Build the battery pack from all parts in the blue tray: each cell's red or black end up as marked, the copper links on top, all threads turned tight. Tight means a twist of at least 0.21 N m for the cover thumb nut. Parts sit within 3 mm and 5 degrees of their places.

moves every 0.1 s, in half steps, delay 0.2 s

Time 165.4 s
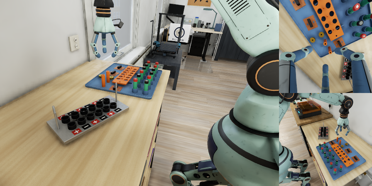C529 R466553428500600500530500405057t500456647i528516647m472516647e537466384

R500506500t500512500i496497500m504497500
Rt500512500
Rt500508497i487493495m513493495
Rt500504500i499500500m501500500
hold
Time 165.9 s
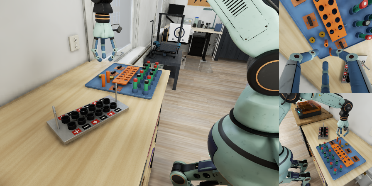C529 R466556428500600500531500405025t500475645i516509645m484509645e536467385

Ri505503502m495503502
hold
hold
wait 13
R505518503
R511538507
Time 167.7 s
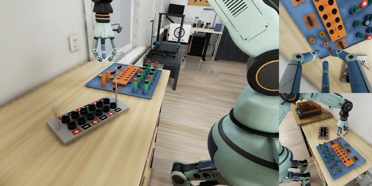C529 R466556428500600500531500405032t500476647i521512647m479512647e536467385

R511548509
R511546507500502500500
R506530504
R503516503
R503506501
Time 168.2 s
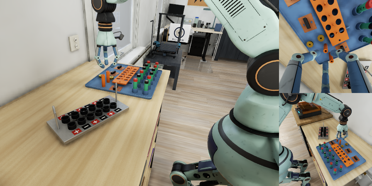C529 R468566430500600500530500405032t500476647i521512647m479512647e535469386

hold
hold
hold
hold
R497516499t500506500i495497500m505497500
R497530499
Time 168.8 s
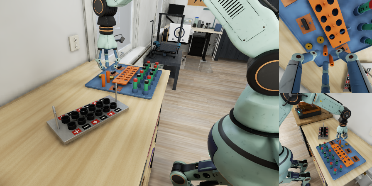C529 R468567430500600500530500405032t500476647i521512647m479512647e535469387

R499534498t500506500i495497500m505497500
R499528498t500506500i495497500m505497500
R500518500t500506500i495497500m505497500
R500508500t500506500i495497500m505497500
Rt500506500i495497500m505497500
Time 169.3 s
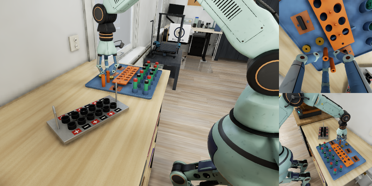C529 R468575430500600500530500405013t500486647i513508647m487508647e533472388

R500498500t500504498i495497497m505497497
R500482500t500508495i489494493m511493493
R501462496t500513492i483490488m517490488
R510440478500498500500
R517426455i485491490
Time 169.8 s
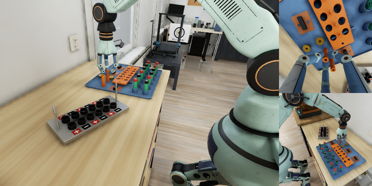C529 R468569429500600500530500405009t500488646i511506646m488507647e534470387

R525430435i485492491
R530442423
R532448416498498501500
R531454414
R531458414
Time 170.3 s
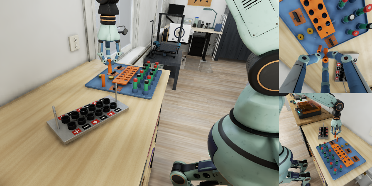C529 R476552409499600500531500405009t500488646i511506646m488507647e546455375

R532460412499498498500
R534464409
R533476414
R524502438
R512524465i485493491
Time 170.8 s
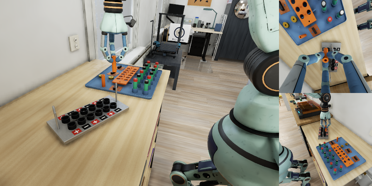C529 R483543387500600501532501405009t500488646i511506646m488507647e560446364

R503524484
R501516496
hold
R501502502500498500500
hold
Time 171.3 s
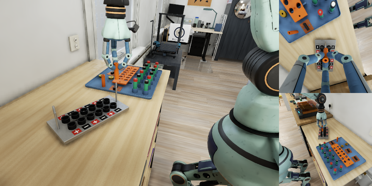C529 R485548382500600500532500405009t500488646i511506646m488507647e560446363

hold
hold
R497504499
R497510497501500502500
R497514497
R497514499501500502500
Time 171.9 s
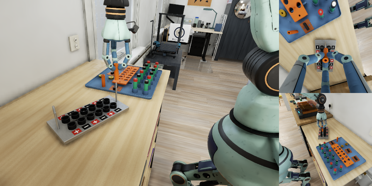C529 R485549382500600500533500406009t500488646i511506646m488507647e560446363

R497510499i485494491
R498506501
R500508500
R500514500
R500518500
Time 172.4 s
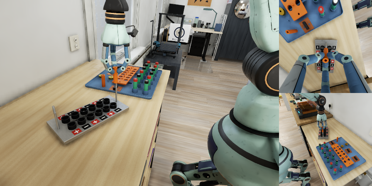C529 R484552382499600501533501406009t500488646i510507646m488507647e559446363

R500518500
hold
R500504500i486493492m518491489
hold
hold
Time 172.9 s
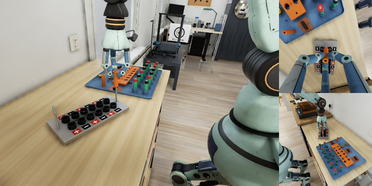C529 R484555382499600501533501406009t500488646i510507646m488507647e557447364

R500516500
R500536500
R500552500
R499560498
R497556499
R497544499
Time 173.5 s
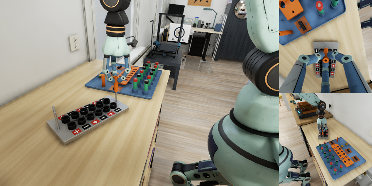C529 R485565382499600501533501406009t500488646i511507646m488507646e552450365

R497532497
R497522497
R497512499
hold
hold
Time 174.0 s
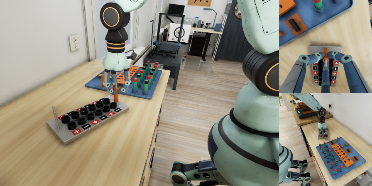C529 R485573382499600501533501406009t500488646i512507646m489507646e548452366

R497502499500498500500t500506497i492497496m509495495
R497500499500496500500t500501500i499500500m501500500
R497502499500496500500t500498500i502501500m498501500
R497500499501496502500t500496500i503502500m496502500
R497486499t500489500i508505500m491505500
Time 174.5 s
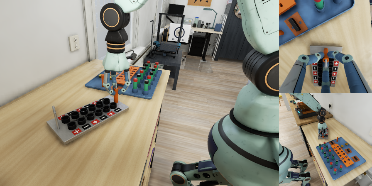C529 R484572382499600501535501406013t500487647i513507647m488508646e548452366

R500468500500498500500t500489500i508505500m492504500
R497456505t500493500i505503500
R492452515t500498500
R474458544
R458466577499500498500
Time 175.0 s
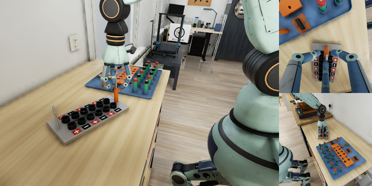C529 R483564383498600501537501407032t500476647i521512646m479512646e552450365

R451480594
R447492597
R447504595
R450514592500502500500
R465530566
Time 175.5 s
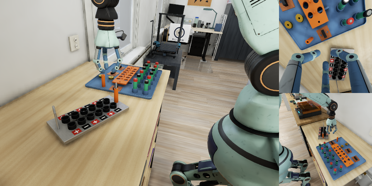C529 R470559407499600500537500407033t500476647i521512646m479512646e542458375

R479542540500500500500
R490534516
R497518503
R502508499
hold
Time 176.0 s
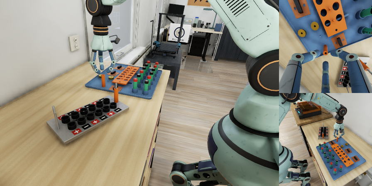C529 R465567418500600499536500407033t500476647i521512646m479512646e535467381

R500500500
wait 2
R499514498t500505500i496498500m503498500
R497530499
R497536499t500505500i496498500m503498500
R500530500t500505500i496498500m503498500
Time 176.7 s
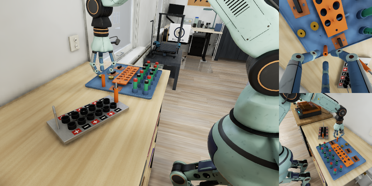C529 R465569417500600500536500407029t500478647i519511647m480512646e534468382

R502518499t500505500i496498500m503498500
R500510500t500505500i496497500m503498500
Rt500505500i496497500m504498500
R500496500t500505500i496497500m504498500
R500476500t500505500i495498500m504498500
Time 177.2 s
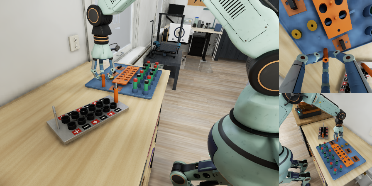C529 R465575417500600500536500407016t500486647i514508647m485509646e532470382

R501456496502502499500t500503499i496498498m503498499
R496446476502516499500t500507496i490494494m509494495
R490446455500528500500t500511493i485491490m515491490
R486454437499536498500t500512493i484491490m516490490
R485462429500538500500m516491490
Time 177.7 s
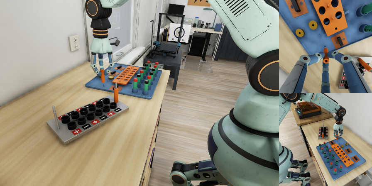C529 R464566414500600501529501404010t500489647i511506647m486508647e536465379

R484470425500538500500
R484472425498538501500
R482474426498538501500
R483476423500538500500
R483478423500538500500
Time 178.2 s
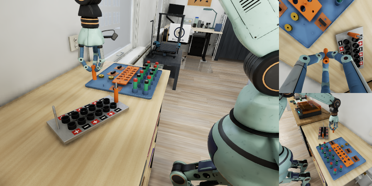C529 R460556394500600500493500400009t500490646i511506646m487508646e537460370

R483478423500538500500
R483478423498538501500
R483478423498538501500
R483480423500538500500
R483482421500538500500
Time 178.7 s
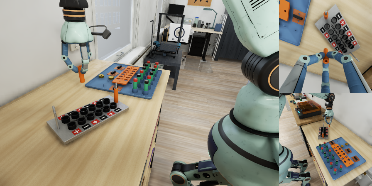C529 R455550373500600500458500409009t500490646i511506646m487508646e537459362

R483484421498538501500
R483486421498538501500
R483490421500538500500i485493491
R483498423500536500500
R487512441498528501500
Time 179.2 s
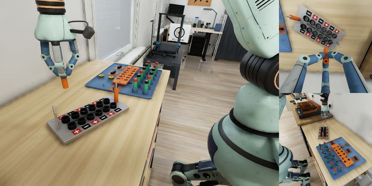C529 R450545351500600500428500430009t500490646i511506646m487508646e534461354

R491526465498520501500
R495524485498512501500
R501516496
hold
hold
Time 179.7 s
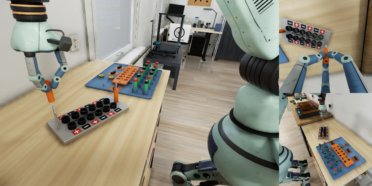C529 R447549340500600500416500446009t500490646i511506646m487508646e531464351

hold
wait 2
R500506500
R502514499501500502500
R502516499i484494491m515490490
R500514500
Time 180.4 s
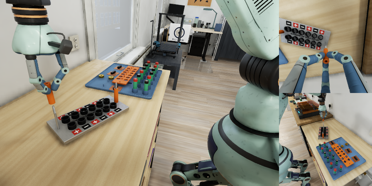C529 R448551340499600500416499446009t500490646i511506646m487508646e531464351

R500518500
R500518500
R500512500
hold
hold
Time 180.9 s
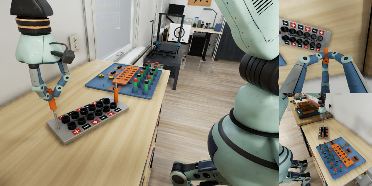C529 R448555340499600500416499446009t500490646i510507646m486507646e530465351

Ri486492491m517492490
R500502500
R500516500
R500534500
R497550499
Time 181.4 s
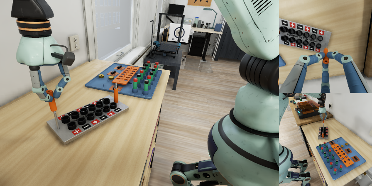C529 R448556340499600500416499446009t500490646i510506646m487508646e530465351

R500558500
R500554500
R498544501
R498530501
R498520501t499511494i484494492
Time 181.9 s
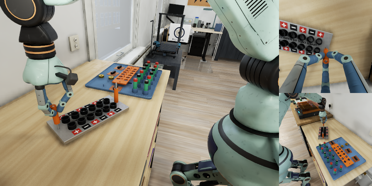C529 R448571340499600500416499446009t500489646i511505646m487508645e526469350

hold
R500504500
hold
hold
R498500501500496500500t500506497i492497496m508495496
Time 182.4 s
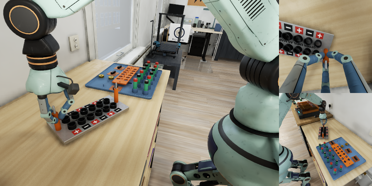C529 R448573340499600500416499446009t500489646i511506646m487508645e525470350

R498500501500494500500t500500501i499500500m501500500
R498500501500496500500t500498500i502501500m498501500
R500498500500496500500t500496500i503502500m497502500
R500484500t500488499i509506500m491506500
R500468500t500487500i510507500m491506501
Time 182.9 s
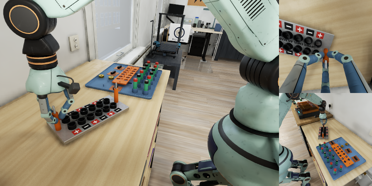C529 R448573340499600500417499443013t500487647i513506647m486508646e525470350

R501456504t500492500i507504500m495503501
R508452510i503502500m499500500
R527458538
R548464569
R558478586
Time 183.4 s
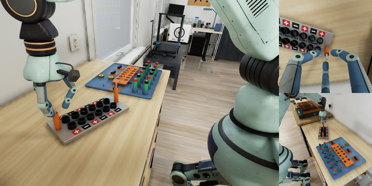C529 R449563342499600500418499443034t500475647i522512647m478513646e531464352

R561490590
R561496590
R563496589
R563496591501498497500
R561496590
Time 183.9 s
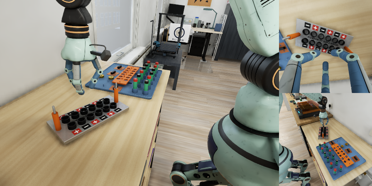C529 R467559368498600500418498443034t500475647i522513647m478513646e545454361

R561498590
R563498589
R563498589
R561498590
R561502590
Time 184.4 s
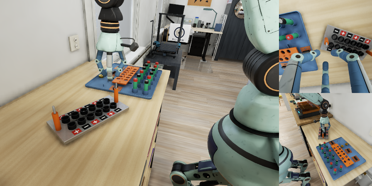C529 R483558390499600500419499442034t500475647i522513647m478513646e555449367

R561504590501500497500
R563508589
R559514584
R544526564
R526536542
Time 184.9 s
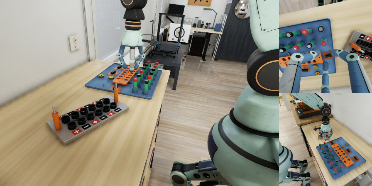C529 R500559414499600500419499442034t500475647i522513647m478513646e559448373

R511528520
R504516505
R499506498
R499502498
hold
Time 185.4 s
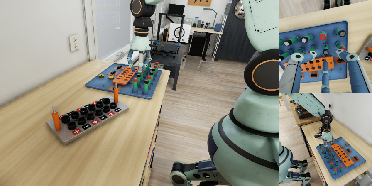C529 R505565422500600500418500442034t500475647i522513647m478513646e557450376

hold
hold
R502514499t500505500i496498500m504498500
R501528497
R499532498t500505500i496498500
R502530499t500505500i496497500m504498500
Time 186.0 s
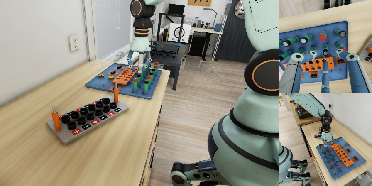C529 R506568422500600501418500442030t500478647i520512647m480512646e556451377

R502520499t500505500i496497500m504498500
R500508500t500505500i496497500m504498500
Rt500505500i495498500m504498500
R500496500t500505500i495498500m504497500
R500478500t500502499i497499499m502498499
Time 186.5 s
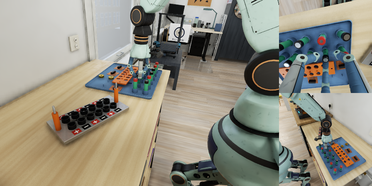C529 R506573422500600500418500442017t500485647i515508647m485509646e554452379

R499454498t500506496i491494494m509495495
R492424488500494500500t500511493i485491490m515491490
R481410473498488501500t500513493i484490490m516491490
R464426449497484499500i485491491
R449450428499482498500
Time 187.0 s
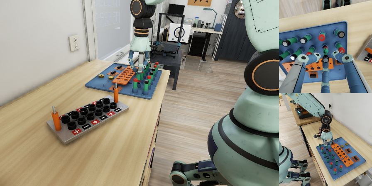C529 R504560420500600501420500439013t500487646i513507646m486508646e561447373

R441474414500482500500
R439492408500484500500
R437504409500484500500
R437514411498482501500
R440528412498482501500
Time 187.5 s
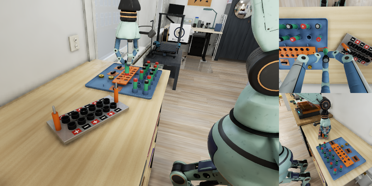C529 R488551396500600501432501427012t500487646i513507646m487508646e558447367

R447540422498484501500
R462552447498488501500
R481556473499490503500
R492540490
R499520498
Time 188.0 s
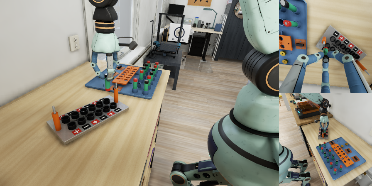C529 R476563379500600500443501418012t500487646i513507646m487508646e547453365

hold
hold
R500500500
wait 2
R501504502
R503508501
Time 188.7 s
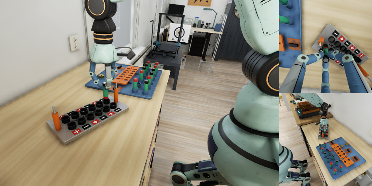C529 R476565379500600500443500418012t500487646i513507646m487508646e546453365

R503514501
R501518502
R500522500
R500520500
R500510500
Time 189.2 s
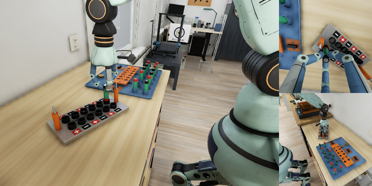C529 R476569379500600500443500418012t500487646i513507646m487508646e544455365

hold
hold
R500500500500498500500t500509496i489493494m512494494
R500500500500496500500t500503499i496498498m504498498
R500500500500494500500t500499500i501501500m499500500
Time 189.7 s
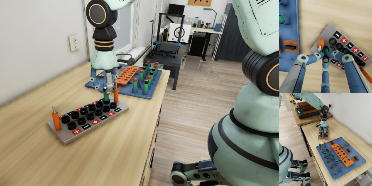C529 R476571379500600500444500417012t500487646i513507646m487508646e544455365

R500498500t500497500i503502500m497502500
R500486500500498500500t500495500i504502500m496502500
R500472500t500490500i508505500m492505500
R500464500t500492500i506504500m495503500
R504462505
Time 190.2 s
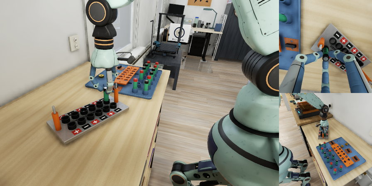C529 R476568379500600500446500416025t500480646i518510646m482510646e545454365

R523460526
R543458549
R556472564
R561488571499502498500
R561496571
